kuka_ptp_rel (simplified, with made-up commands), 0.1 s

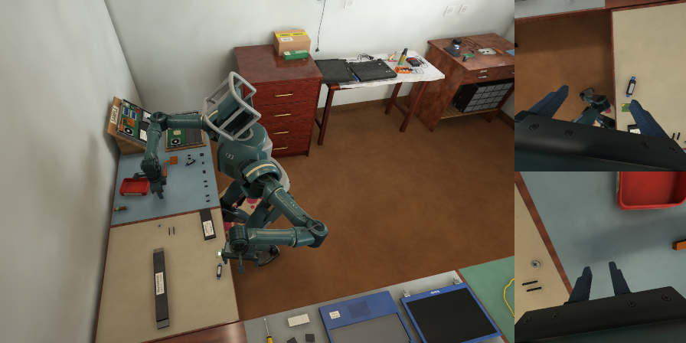R joints 94 29 -94 99 -87 88 85, 452 -90 63, 0 0 -100, -27 -96 0, 32. L joints 99 105 -79 122 -81 108 -105, 265 459 142, -1 0 -100, 83 -56 -1, 110. Torso joints 248. Base. Camera 434 920 1228, -31 -59 -75, -88 47 0

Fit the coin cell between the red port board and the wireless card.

R: PTP_REL {A1 -0.30, A2 -4.94, A3 0.19, A4 -5.53, A5 0.02, A6 0.11, A7 -0.58}
